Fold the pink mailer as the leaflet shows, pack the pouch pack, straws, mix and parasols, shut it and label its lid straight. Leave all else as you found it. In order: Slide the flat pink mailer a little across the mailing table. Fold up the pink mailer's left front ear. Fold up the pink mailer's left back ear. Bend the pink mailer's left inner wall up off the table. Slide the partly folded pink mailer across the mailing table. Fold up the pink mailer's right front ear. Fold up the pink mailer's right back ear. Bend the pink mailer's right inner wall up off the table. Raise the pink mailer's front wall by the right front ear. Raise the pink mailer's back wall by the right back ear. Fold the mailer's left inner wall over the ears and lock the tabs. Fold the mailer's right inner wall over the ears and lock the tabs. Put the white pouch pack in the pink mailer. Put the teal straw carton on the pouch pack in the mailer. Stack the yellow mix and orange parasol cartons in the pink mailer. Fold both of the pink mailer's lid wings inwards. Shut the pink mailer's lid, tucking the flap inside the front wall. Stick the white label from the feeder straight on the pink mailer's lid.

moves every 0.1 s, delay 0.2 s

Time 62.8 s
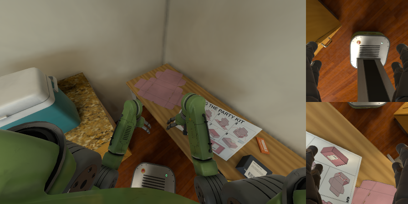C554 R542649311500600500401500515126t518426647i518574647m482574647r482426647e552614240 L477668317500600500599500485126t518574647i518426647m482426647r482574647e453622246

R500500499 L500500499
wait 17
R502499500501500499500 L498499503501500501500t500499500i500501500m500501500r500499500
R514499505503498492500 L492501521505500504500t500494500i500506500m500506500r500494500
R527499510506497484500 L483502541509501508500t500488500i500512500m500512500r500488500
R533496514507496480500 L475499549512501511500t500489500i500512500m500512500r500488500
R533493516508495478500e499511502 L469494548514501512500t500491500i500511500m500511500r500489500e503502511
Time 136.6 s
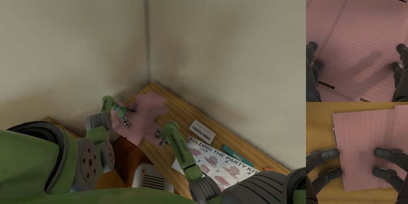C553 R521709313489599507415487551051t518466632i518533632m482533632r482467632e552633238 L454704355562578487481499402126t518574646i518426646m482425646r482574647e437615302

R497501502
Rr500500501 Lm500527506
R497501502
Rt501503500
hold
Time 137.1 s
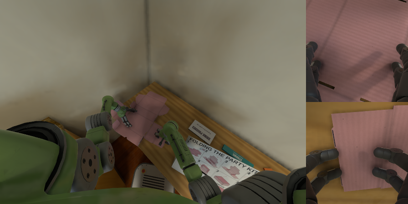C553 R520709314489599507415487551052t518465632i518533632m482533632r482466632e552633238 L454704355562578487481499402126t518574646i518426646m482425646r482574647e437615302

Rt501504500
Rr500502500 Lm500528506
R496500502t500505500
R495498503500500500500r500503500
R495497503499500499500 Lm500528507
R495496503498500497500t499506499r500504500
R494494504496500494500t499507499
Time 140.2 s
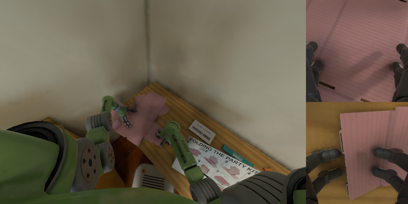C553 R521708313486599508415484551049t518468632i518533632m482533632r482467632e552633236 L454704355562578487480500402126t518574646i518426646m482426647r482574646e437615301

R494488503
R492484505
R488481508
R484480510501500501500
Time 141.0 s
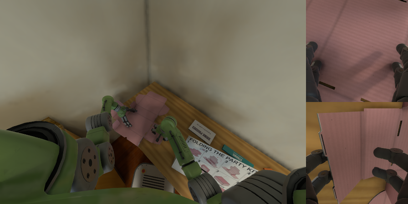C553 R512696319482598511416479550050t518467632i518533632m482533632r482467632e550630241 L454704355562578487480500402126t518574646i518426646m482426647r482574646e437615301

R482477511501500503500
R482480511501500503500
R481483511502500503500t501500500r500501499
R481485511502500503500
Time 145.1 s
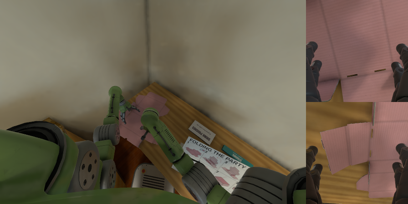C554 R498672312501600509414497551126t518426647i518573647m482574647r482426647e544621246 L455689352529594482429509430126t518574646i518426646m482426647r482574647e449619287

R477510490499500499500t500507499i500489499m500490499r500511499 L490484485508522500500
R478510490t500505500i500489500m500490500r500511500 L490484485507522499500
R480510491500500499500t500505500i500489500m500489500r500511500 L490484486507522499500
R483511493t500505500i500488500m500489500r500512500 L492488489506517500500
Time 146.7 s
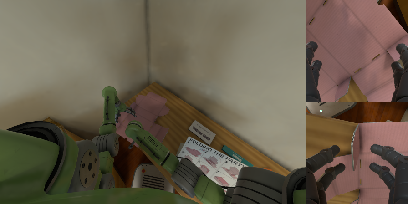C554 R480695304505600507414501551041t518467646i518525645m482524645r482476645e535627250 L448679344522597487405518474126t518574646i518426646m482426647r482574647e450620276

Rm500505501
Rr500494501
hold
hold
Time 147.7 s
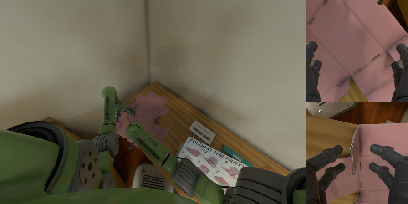C554 R480695304505600508414500551045t518469647i518530647m482530647r482470647e535627250 L448679344522597487405519474126t518574646i518426646m482426647r482574647e450620276

Rt500505500i500495500m500495500r500505500
Rt500505500i500495500m500495500r500505500
Rt500505500i500495500m500495500r500505500
Rt500505500i500495500m500495500r500505500
Rt500505500i500495500m500495500r500505500
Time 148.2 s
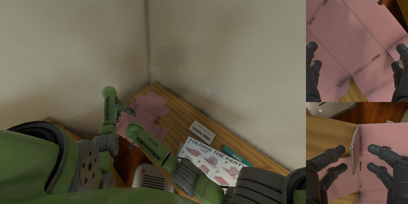C554 R480695304505600508414500551034t518475647i518525647m482525647r482475647e535627250 L448679344522597487405518474126t518574646i518426646m482426647r482574647e450620276

Rt500505500i500495500m500495500r500505500
Rt500505500i500495500m500495500r500505500
Rt500505500i500495500m500495500r500505500
Rt500505500i500495500m500495500r500505500
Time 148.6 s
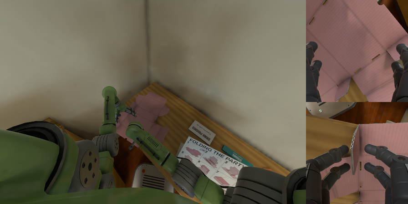C554 R480695304505600508414500551022t518481647i518519647m482519647r482480647e535627250 L448679344522597487405518474126t518574646i518426646m482426647r482574647e450620276

Rt500505500i500495500m500495500r500505500
Rt500505500i500495500m500495500r500505500
Rt500505500i500495500m500494500r500505500
Rt500505500i500495500m500494500r500505500
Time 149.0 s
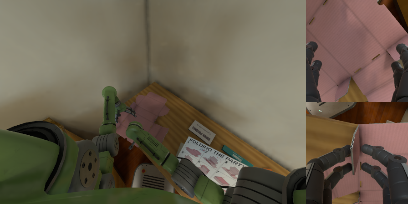C554 R480695304505600508414500551011t518487647i518514647m482514647r482486647e535627250 L448679344522597487405518474126t518574646i518426646m482426647r482574647e450620276

Rt500505500i500495500m500494500r500505500 L502499499
Rt500505500i500495500m500494500r500505500 L507500501501498501500
R502499499500499500500t500501500i500495500r500505500 L513501503502495502500
R507500501500497500500t500505498i500493497m500492497r500507497 L516501504502494503500
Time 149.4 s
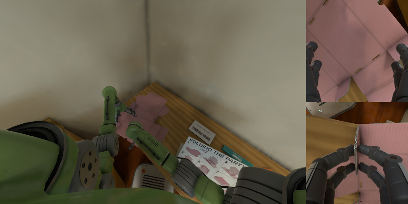C554 R480695304505600508414500551001t518492647i518509647m482508647r482491647e535627250 L449679344522597488405518473126t518574646i518426646m482426647r482574647e450620276

R514500505500494500500t500515492i500480489m500479488r500520489 L516501503502494503500
R519500507500492500500t500523486i500469479m500468478r500532479 L516500504502495503500
R521499509500491500500t500525484i500466476m500466475r500535476 L516500504502495502500
R523499511500489500500t500524485m500467477r500534477 L515501504502494502500
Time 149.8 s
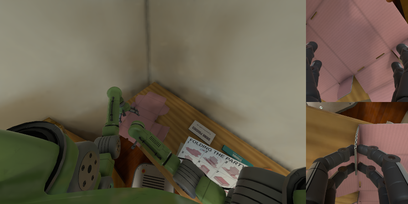C554 R484695307504600508410500544000t518493646i518507646m482506646r482493646e538627249 L456680347518598492407515465126t518574646i518426646m482426647r482574647e452621275

R525499512500488500500i500467477 L515501503502494502500
R527500514500487500500 L516500504502495503500
R527500515500487500500 L515500504502495503500
R527499516500487500500 L515501504502494502500
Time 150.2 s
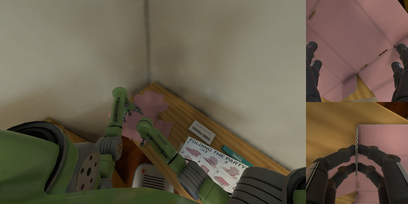C554 R495695312502600508404500528000t518494646i518507646m482505646r482493646e542629248 L462680349515599496410512458126t518574646i518426646m482426647r482574647e454621274

R526499517501487500500 L515502503502494502500
R525500517501487499500 L513503503502496502500
R523499517501487499500 L511505502502497502500
R520499516500488500500 L509507502501497501500
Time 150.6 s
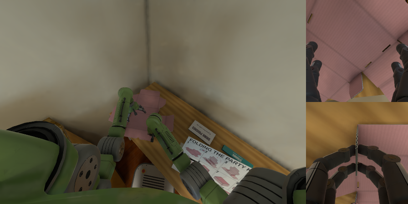C554 R506695320501600508400500509000t518494646i518507646m482505646r482493646e545630249 L468681351512599500413510452126t518574646i518426646m482426647r482574647e456622274

R518499515500490500500 L506509501501497501500
R515499513501491500500 L503512500
R511500510501492500500 L501514499
R506499505500493499500 L501514499
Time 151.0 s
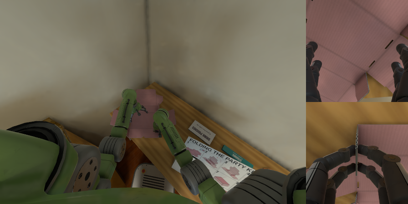C554 R514695327499600508400499493000t518494646i518507646m482505646r482493646e545630251 L470686352510599501415509448126t518574646i518426646m482426647r482574647e457623274

R502499501500494499500 L501513499
R501499499 L500508499
hold
R500499499500499500500
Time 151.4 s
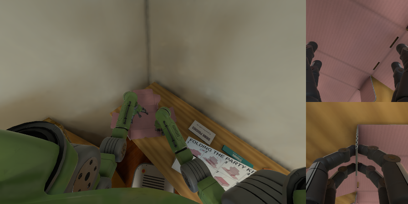C554 R515695329499600508401500485000t518494646i518507646m482505646r482493646e545630252 L471691352510599501415509448126t518574646i518426646m482426647r482574647e457625274

hold
hold
hold
hold
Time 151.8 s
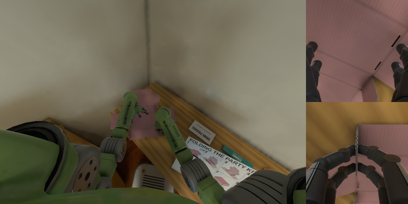C554 R515695329499600508401500484000t518494646i518506646m482505646r482493646e545630252 L471691352510599501415509448126t518574646i518426646m482426647r482574647e457625274

hold
L499500499
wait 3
L501499499
R502499499 L503499500500501500500 B500500502
R504499499500501500500 L505499501 B499499506
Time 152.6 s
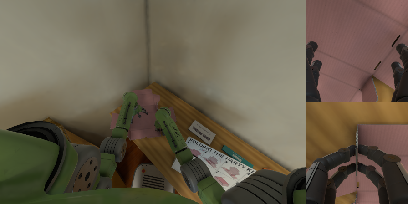C554 R515695329499600508401500484000t518494646i518506646m482505646r482493646e545630252 L470691352510599501415509448126t518574646i518426646m482426647r482574647e457625274

R505500499500502500500 L506499502500502500500 B499498509
R507500499500502500500 L508499503500502500500 B498498511
R509499499500503500500 L511499504500502500500 B498498513
R510499499500503500500 L513499504500503500500 B498498515
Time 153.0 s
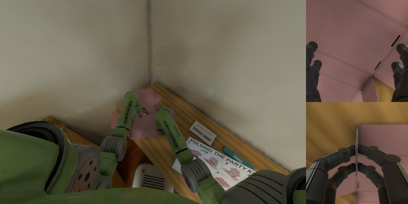C554 R518695329499600508401500487000t518494646i518506646m482505646r482493646e546630252 L473691354510599501413509451126t518574646i518426646m482426647r482574647e458625276

R510500500501503500500 L513499504501504500500 B498497517
R511500500501504500500 L515499505501504500500 B497497519
R512499499500504500500 L516499505500504500500 B497497521
R514499499500504500500 L517499506500504500500 B497497522
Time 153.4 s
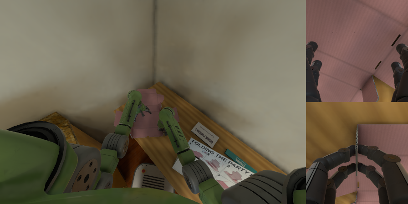C554 R522695329499600509400500492000t518494646i518506646m482505646r482493646e547631250 L479691356510599501411509455126t518574646i518426646m482426647r482574647e460624279

R514499499500505500500 L518499506500504500500 B497496522
R514499499500505500500 L518499505500505500500 B497496523
R514499498500504500500 L519499505500505499500 B497496523
R514500498500504500500 L519500504500504499500 B497496523
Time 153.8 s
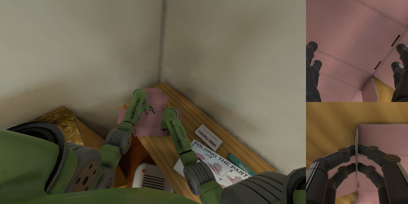C554 R528695329500600509400500499000t518494646i518506646m482505646r482493646e549631249 L486691359510600500408509461126t518574646i518426646m482426647r482574647e463623284

R513500498500505499500 L519499504501504500500 B496496522
R512499498500505499500 L517499503501504500500 B497497522
R511499497500504500500 L516498503500504500500 B497497521
R510499498500503500500 L515499503500504500500 B497497519
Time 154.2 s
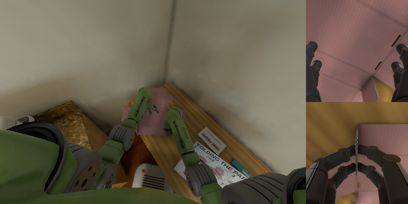C554 R533695329501600508400500505000t518494646i518506646m482505646r482493646e549631248 L494691361510599499406509467126t518574646i518426646m482426647r482574647e466622287

R510500498500503500500 L514500503500504499500 B497497517
R509499497500503500500t500523487i500466477m500468478r500534477 L512499502500503499500 B498498515
R507499498500503500500 L510499501500502500500 B499498513
R506499498 L508499501501502500500 B499498510
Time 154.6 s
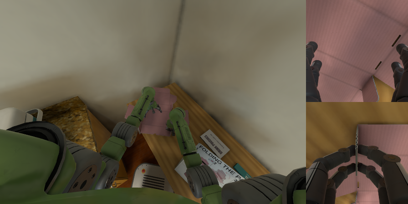C554 R538695328501600508401500510000t518494646i518506646m482505646r482493646e550631247 L500691362511599498404510472126t518574646i518426646m482426647r482574647e468621291

R504500498500501500500 L505500500 B499498508
R503500499 L504499500500501500500 B499499505
hold
R500499499
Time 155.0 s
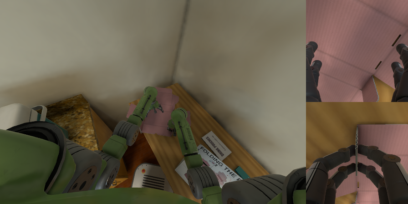C554 R540695328501600508401500512000t518494646i518506646m482505646r482493646e550631246 L503691363510599498404509474126t518574646i518426646m482426647r482574647e470620292

hold
hold
L500499499
R500498499e500503501 L500498499e500502501
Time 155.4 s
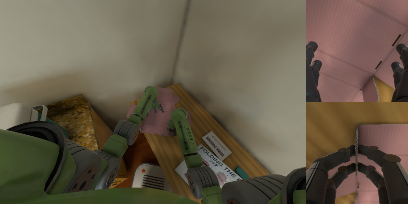C554 R540695328501600508401500512000t518494646i518506646m482505646r482493646e551631246 L503691363510599498404509475126t518574646i518426646m482426647r482574647e470620292

Re500507501 Le500506500
R500499499e500510501 Le500510501
Re499510502 Le501510501
R500500499e499509502 Le501508501
Re499507502 L500500499e501506502
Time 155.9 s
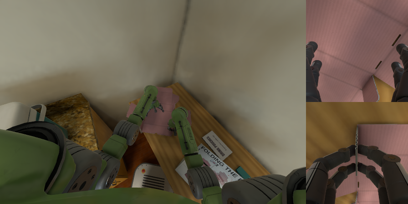C554 R540692328501600508401500512000t518494646i518506646m482505646r482493646e551631246 L503688363510599498404509475126t518574646i518426646m482426647r482574647e470620292

Re499504502 Le501504502
hold
hold
hold
